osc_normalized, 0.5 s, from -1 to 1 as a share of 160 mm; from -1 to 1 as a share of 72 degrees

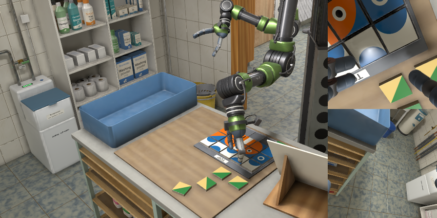R 446 -162 196, 73 46 -50, 68 -45 58, 126, tips 0 -75 146, 12 74 147, -12 74 147. L 290 636 68, -1 1 -100, -23 97 1, 62, tips 0 40 139, 12 -39 140, -12 -39 140. Base. Camera 306 1659 815, 19 -86 -48, -98 -16 -10

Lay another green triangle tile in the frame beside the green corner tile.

[0.002, 0.002, -0.001, 0.000, 0.000, 0.000, -1.00, 0.000, 0.000, 0.000, 0.000, 0.000, 0.000, 0.000, 0.000, 0.000, 0.643, 0.465, -0.016, 0.001, -0.003, -0.315, 0.01, 0.000, 0.000, 0.000, 0.000, 0.000, 0.000, 0.000, 0.000, 0.000, 0.000, 0.000, 0.000]
